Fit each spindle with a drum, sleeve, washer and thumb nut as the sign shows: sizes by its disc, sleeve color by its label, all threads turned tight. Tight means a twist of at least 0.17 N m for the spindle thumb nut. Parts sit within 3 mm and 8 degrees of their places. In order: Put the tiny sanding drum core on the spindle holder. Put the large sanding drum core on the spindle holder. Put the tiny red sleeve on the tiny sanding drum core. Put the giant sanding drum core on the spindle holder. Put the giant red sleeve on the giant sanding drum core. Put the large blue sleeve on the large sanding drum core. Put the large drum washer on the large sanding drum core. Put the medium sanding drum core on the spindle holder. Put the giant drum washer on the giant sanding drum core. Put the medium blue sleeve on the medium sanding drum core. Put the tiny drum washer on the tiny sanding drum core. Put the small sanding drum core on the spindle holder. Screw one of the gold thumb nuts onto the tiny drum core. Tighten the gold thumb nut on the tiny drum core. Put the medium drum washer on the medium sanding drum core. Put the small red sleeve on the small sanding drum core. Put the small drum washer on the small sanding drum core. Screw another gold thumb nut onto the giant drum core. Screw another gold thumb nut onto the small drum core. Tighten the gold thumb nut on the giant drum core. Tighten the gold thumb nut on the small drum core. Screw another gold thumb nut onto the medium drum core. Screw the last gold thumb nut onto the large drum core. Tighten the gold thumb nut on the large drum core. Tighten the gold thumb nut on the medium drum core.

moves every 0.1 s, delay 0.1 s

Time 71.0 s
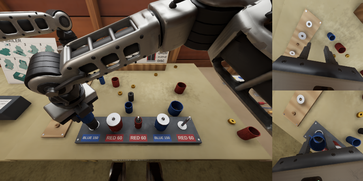C547 R452578292480597516561500579044e531506299 L429573355500600500593500538045e399514290 E500547

R500517501 L468533513
R500521500 L476528510e503511504
R500524500 L486521506e503508504
R500524500 L493514503
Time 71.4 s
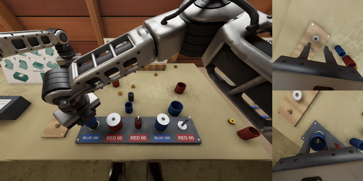C547 R452586292480597516561500579044e530510300 L416587360501600500593500538045e399521291 E500547

R500519500 L498507501
R500513500500500500512 L500503500
R500506500
L500500500
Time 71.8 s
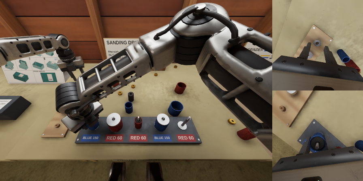C547 R452595292480597516561500579046e528514300 L414591361500600500593500538045e399523292 E500547

hold
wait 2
R501498500
R501491500500501499500
R501480500499503498500
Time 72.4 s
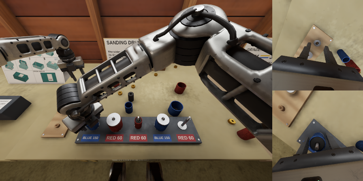C547 R452595292480597516561500579056e528514300 L414591361500600500593500538045e399523292 E500547

R501465500498505497500
R505456503497507497500
R517463515496509496500
R529477527495510495497
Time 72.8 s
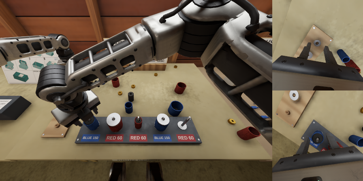C547 R454579293485598514568500573056e532506300 L414591361500600500593500538045e399523292 E500547

R537493535495510495500
R540505537495509496500
R541511538496509496500
R541512538496508496497
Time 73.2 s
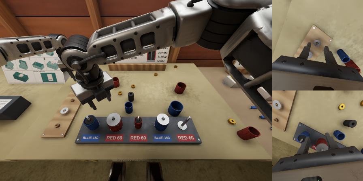C547 R468577306492599509577500564053e543507303 L414591361500600500593500538045e399523292 E500547

R541511538496508496500e528506504
R539511536496508497500
R533510531496507498500
R527511525497505498500
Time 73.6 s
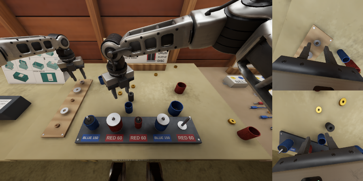C547 R487582324498600503585500553050e557512305 L414591361500600500593500538045e399523292 E500547

R517511516498503498500
R508510508500502499500
R502507502
hold
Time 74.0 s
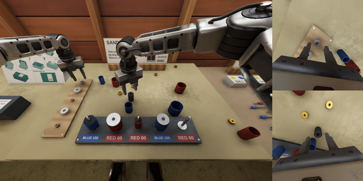C547 R494586330500600500587500549050e560514305 L414591361500600500593500538045e399523292 E500547

R500500500
hold
hold
R500508500 L499508500
R500516500 L498516501
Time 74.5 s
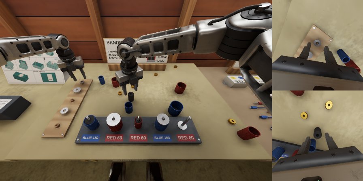C547 R494587330500600501587500549050e560514305 L414591361500600500593500538045e399523292 E500547

R500522500 L498517501
R500523500 L499513501
R500519500 L500507501
R500514500
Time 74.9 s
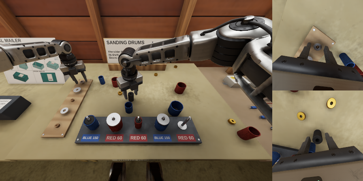C547 R494597330500600500587500549050e559520306 L413598362500600500593500538045e400527293 E500547

R501507499
R500502499
R500500500
R500500501500500500477 L499500500500500500479
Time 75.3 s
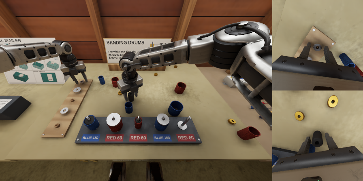C547 R494599329500600500587500549050e559521306 L413598362500600500593500538045e400527293 E500547

R500500500
hold
hold
hold
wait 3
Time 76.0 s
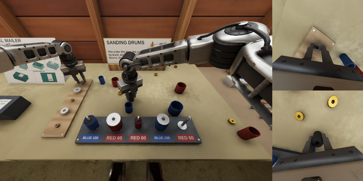C547 R494599329500600500587500549031e559521306 L413598362500600500593500538027e400527293 E500547

R500498500 L501499500
R500491500 L503492498
R501481499500501500500 L507485494
R508469495 L519485485
R517463489499502500500e521474494 L532489475e490485490
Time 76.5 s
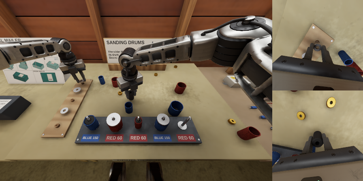C547 R495593329500600500587500549031e559519306 L416594360500600500593500538027e399525292 E500547

R529467482499503500500 L540491469
R538476475500503500500 L542490467
R542483471500503500500 L543491466
R544485470 L543491466
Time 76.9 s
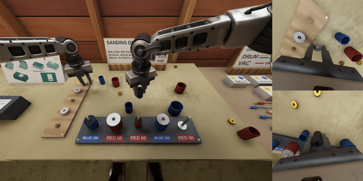C547 R508581320500600501589500545031e573509302 L432590347500600501593500538027e394520287 E500547

R544486471499502499500 L543491467
R545486471499503499500e544490474 L543491467e507489504
R544486471499503500500e544492469 L542491467e510487506
R544486470499503500500 L542491466
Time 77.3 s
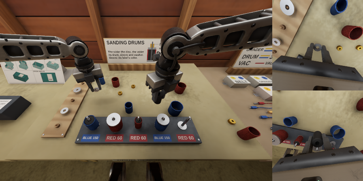C547 R529574306500600500591500542031e597504289 L453586330500600501593500538027e396514288 E500547

R544487471 L543491466
R542487472500502499500 L543490467
R537489476500502499500 L543490467
R530492480 L543491467
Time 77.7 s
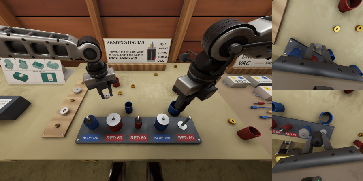C547 R544568295500600501592500539031e611505276 L469582318500600500593500538027e402512292 E500547

R520498487499501500500 L542492467e533488515
R512502492 L542491468e537486514
R506504496 L542491468500500500500
R502503499 L540491469
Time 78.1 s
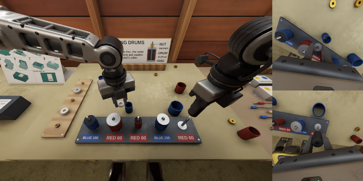C547 R552568290500600500592500538031e619509266 L487578303500600500593500538027e415506298 E500547

L535493473
L528495478
L520498485
R500501500 L512501491
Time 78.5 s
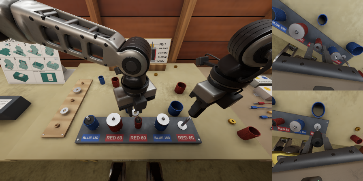C547 R552568290500600500592500538031e620510265 L502575292500600500593500538027e433503302 E500547

L505503496
L501503499
L500502500
hold
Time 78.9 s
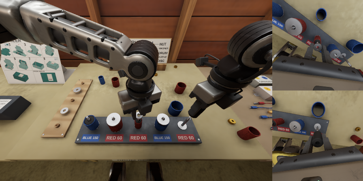C547 R552569290500600500592500538031e620510265 L503576290500600500593500538027e434503302 E500547

hold
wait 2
R499505500 L499506501
R499510500 L499512501
R500513500e499501502 L500514500
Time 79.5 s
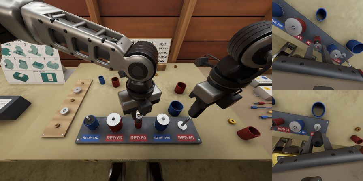C547 R552570290500600500592500538031e620510266 L503578291500600500593500538027e435504303 E500547

R500514500 L500514500
R500515499 L500514500
R500518499 L500512500500500500512
R500524500 L500507500
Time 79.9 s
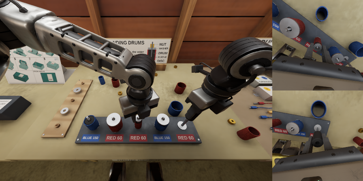C547 R552576290500600500592500538031e620511267 L503584291500600500593500537027e436507304 E500547

R500528500
R500529500
R500527500 L500498500
R500521500 L500491500e499491497
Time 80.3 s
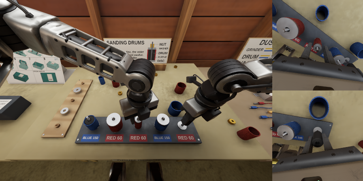C547 R552589290500600500592500538031e619517270 L503585291500600500593500538039e436508304 E500547

R500513500500500500512e497502504 L497483502
R500506500 L488475507
L477474513500500500504
R500500500 L466485520
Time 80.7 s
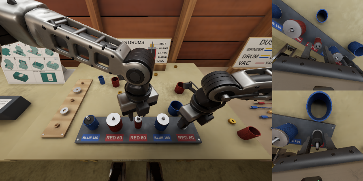C547 R552594290500600500592500538043e618518271 L500577293500600500593500538041e428502301 E500547

R500498500 L458498524
R500491500500501500500 L454506526
R500481500500502500500 L454508526500500500504
R499468501500504500500 L455508526e463510482
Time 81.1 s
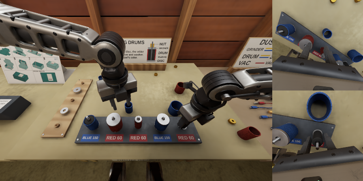C547 R552592290500600500593500538043e619517271 L484575302500600500593500538043e414505297 E500547

R496460504500505499500 L455508527e468509481
R486465516500506499500 L455508527e470509480
R476478528500507500500 L455508526500500500504
R469494537500507500500 L455508527
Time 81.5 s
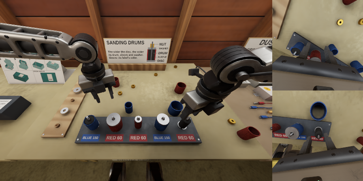C547 R549578293500600500595499531043e617511271 L465579314500600500593500538047e398510289 E500547

R466507539500506500500 L454508527500500501500
R465512540500506500500e462497536 L454508526
R466513541500506501500e461500532 L455508526500500500504
R466513541500506500500 L455508526
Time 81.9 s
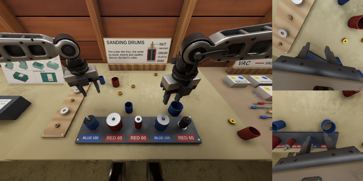C547 R536578309501600500598500522043e602507287 L445583325500600500593500538051e389515281 E500547

R466513541501505500500 L456507527
R466513540501505500500 L456507526
R466513540501506501500 L458507525500500501504e499503499
R466513541501506500500 L464508521e501501501
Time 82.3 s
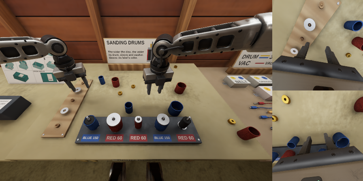C547 R521583327501600499599499513043e585511299 L426586336501600500593500538055e386519278 E500547

R466513541501505500500 L473508517
R467512540501505500500 L483509510
R468512538501505500500 L492509505
R473512533501504500500
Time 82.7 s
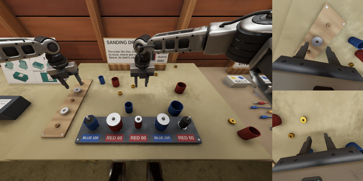C547 R506588344500600499600500505043e565517305 L414589344500600499593500538059e386520279 E500547

R479512526501503500500 L500502500
R488512517501502500500 L500501500
R495511509501501500500
R499507504
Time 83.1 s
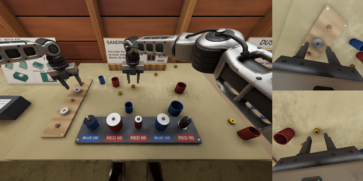C547 R497593355500600499600500500043e548525306 L413591344500600500593500538059e387520279 E500547

hold
R500501501
hold
hold
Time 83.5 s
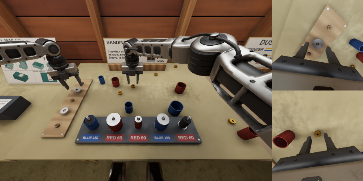C547 R497595356500600500600500500043e547526306 L413591344500600500593500538059e387520279 E500547

hold
R500505500
R500511500
R500516500
R500516500
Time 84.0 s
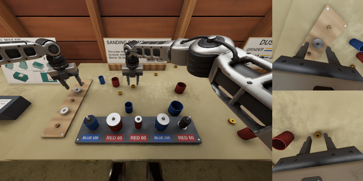C547 R497599356500600500600500500043e547529306 L413591344500600500593500538059e387520279 E500547

R500513499
R500509500
hold
R501502500500501500478
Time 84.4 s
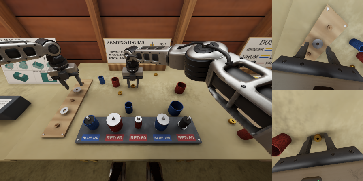C547 R496603356500600500600500500043e546531306 L413591344500600500593500538059e387520279 E500547

hold
R500500500500500500500
hold
R500498500500499500500
R500492499500497500500
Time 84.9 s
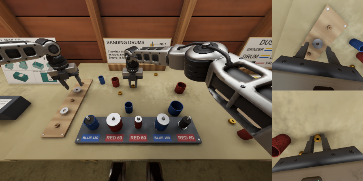C547 R497603356500600500600500499024e546531306 L413591344500600500593500538059e387520279 E500547

R501483497500493500500
R501475488500486500500
R502470477500480500500e522473501
R504473465499476500500e528472499
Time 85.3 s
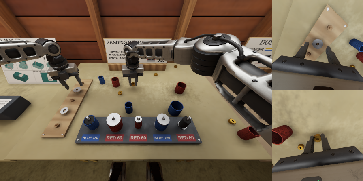C547 R497593351500600501598500519024e552523307 L413591344500600500593500538059e387520279 E500547

R505479456499475500500
R505483452499475500500
R505484451499475500500
R505485451499474500500
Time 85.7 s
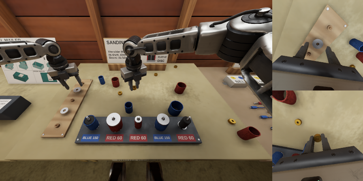C547 R499586334500600501587500549024e562516306 L413591344500600500593500538059e387520279 E500547

R505485452499474500500
R506485452499475500500
R505484452499475500500e511485494
R505485453500476499500
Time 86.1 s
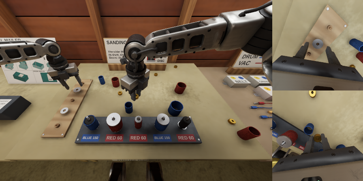C547 R501580313500600500563500578024e570510303 L413591344500600500593500538059e387520279 E500547

R504486455500477500500
R504489462499480500500
R504491470499484500500
R502496479499489500500
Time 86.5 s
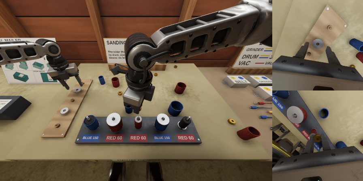C547 R503574295500600500535500594024e573506301 L413591344500600500593500538059e386520279 E500547

R501500487499494500500
R500502494500497500500
R500502498500499500500
R500502499
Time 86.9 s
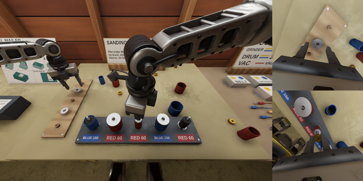C547 R503574291500600500526500596024e573505301 L413591344500600500593500538059e387520279 E500547

hold
hold
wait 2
R500506501
R499511500
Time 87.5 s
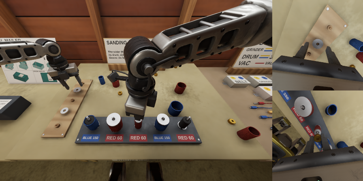C547 R503575290500600500527500596024e573505301 L413591344500600500593500538059e387520279 E500547

R499511500e496502501
R500509500
R500508500
R500508500
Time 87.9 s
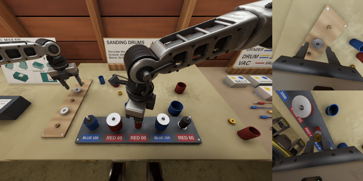C547 R503579291500600500527500596024e572507302 L413591344500600500593500538059e387520279 E500547

R500508500
R500507500500503500500
R500505500500522500500
R500502500500542500500
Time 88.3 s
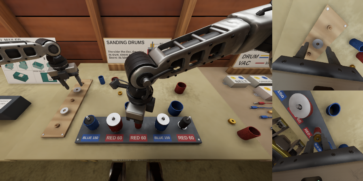C547 R503582291500600500528500596024e572508302 L413591344500600500593500538059e387520279 E500547

R499501500500551500500e497492498
R499501500500553500500
R499501500500554500500
R499501501500554500500
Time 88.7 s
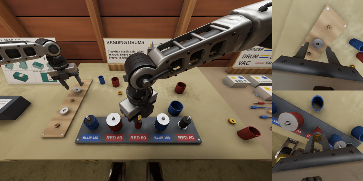C547 R503582290500600500587500549024e571505302 L413591344500600500593500538059e386520279 E500547

R499501501500554500500e497491498
R499501501500554500500 L500500500
R499501501500554500500
R500501501500554500500e495489496
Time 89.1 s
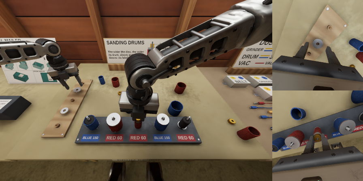C547 R503583291500600500598500482024e570503301 L413591344500600500593500538059e386520279 E500547

R500501501500554500500
R500501501500554500500
R500501501500554500500
R500501501500553499500e493488495
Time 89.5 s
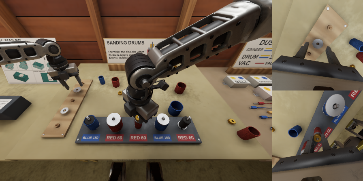C547 R503583291500600500548500412024e568498299 L413591344500600500593500538059e387520279 E500547

R500501501500553499500
R500501501501554500500
R500501501501554500500
R500501501500553500500e492486493
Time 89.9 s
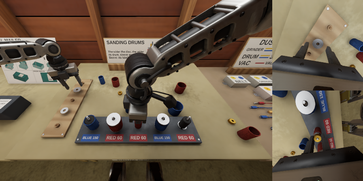C547 R503582291500600500482500402024e566493297 L413591344500600500593500538059e386520279 E500547

R501501501500553500500
R501501501500553500500
R501501501500553499500
R501501500500554499500
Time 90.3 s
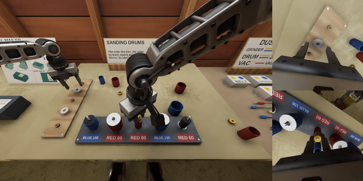C547 R503582291500600500412500452024e562486294 L413591344500600500593500538059e387520279 E500547

R500501500500554500500e487483489
R500501500500553500500
R500501500500553499500
R500501500500553499500
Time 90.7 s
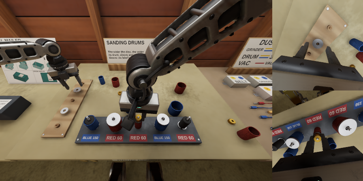C547 R503583291500600500402500519024e558481290 L413591344500600500593500538059e386520279 E500547

R500501500500553500500
R500501500500550500500
R500501500500531500500
R500501500501511500500
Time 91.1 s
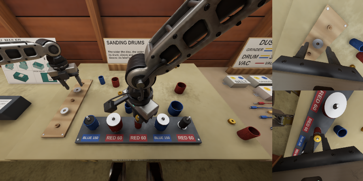C547 R503583291500600500447500585024e551475284 L413591344500600500593500538059e387520279 E500547

hold
R500501500500500500500
hold
R500501500500496500510
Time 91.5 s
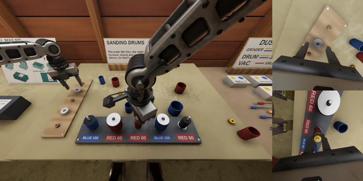C547 R503583291500600500451500587024e551474283 L413591344500600500593500538059e387520279 E500547

R500501500500478500509
R500500500500458500500
R500499500500449500500
R500500500500448500500
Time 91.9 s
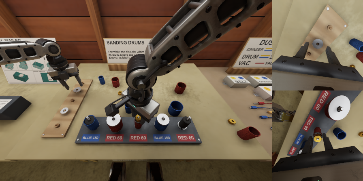C547 R503583291500600500421500561033e554477286 L413591344500600500593500538059e386520279 E500547

R499500500500448500500
R499500500500448500500
R500500500500448500500
R500500500500448500500
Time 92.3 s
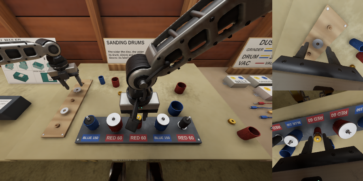C547 R503583291500600500401500488033e560484292 L413591344500600500593500538059e386520279 E500547

R500500500500448500500
R500499500500448500500e508513507
R500499500500448500500
R500500500500448500500
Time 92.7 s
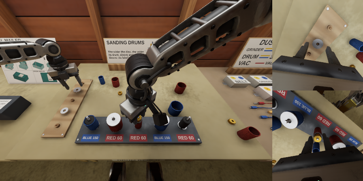C547 R503582291500600500437500422033e564490295 L413591344500600500593500538059e386520279 E500547

R500500500500448500500e505511505
R500500500500448500500
R500500500500448500500
R500500500500448500500
